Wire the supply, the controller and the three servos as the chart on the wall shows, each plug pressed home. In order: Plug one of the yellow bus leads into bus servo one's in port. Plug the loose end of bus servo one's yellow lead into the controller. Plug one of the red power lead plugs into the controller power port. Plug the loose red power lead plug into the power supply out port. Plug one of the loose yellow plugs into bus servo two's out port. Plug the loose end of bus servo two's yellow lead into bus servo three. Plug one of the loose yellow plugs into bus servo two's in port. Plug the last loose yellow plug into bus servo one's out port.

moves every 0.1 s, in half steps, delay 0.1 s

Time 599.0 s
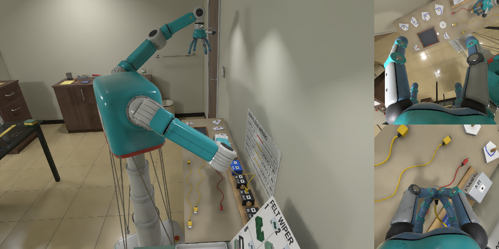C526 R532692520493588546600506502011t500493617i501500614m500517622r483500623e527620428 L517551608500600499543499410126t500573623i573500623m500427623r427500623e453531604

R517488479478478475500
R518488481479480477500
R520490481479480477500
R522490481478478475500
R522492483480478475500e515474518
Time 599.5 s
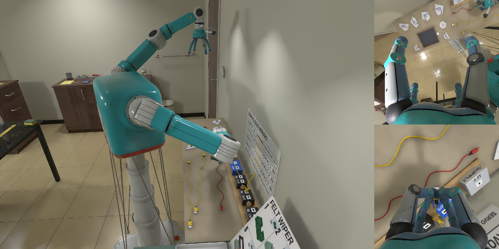C526 R538690515506595530597487521011t500493617i501500614m500517622r483500623e530615430 L517551608500600499543499410126t500573623i573500623m500427623r427500623e453531604

R524492484480478475500
R524494486478480475500
R525496488479480477500
R527496490479480477500
R529496492478478475500
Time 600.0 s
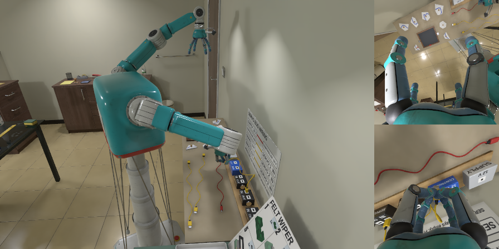C526 R546689511526596513584470546011t500493617i501500614m500517622r483500623e533609437 L517551608500600499543499410126t500573623i573500623m500427623r427500623e453531604

R527498494480478475500
R528500496480480475500
R528502498478480475500
R528502498478480475500
R530502498483484480500
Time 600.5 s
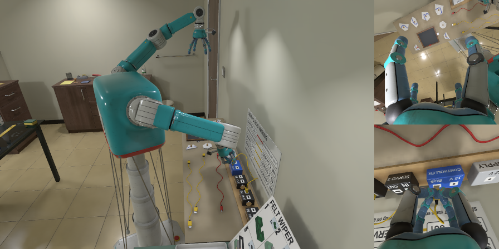C526 R554690510545589503566464565011t500493617i501500614m500517622r483500623e534608443 L517551608500600499543499410126t500573623i573500623m500427623r427500623e453531604

R530502500490488487500
R518500501495494493500
R506498499
hold
hold
hold
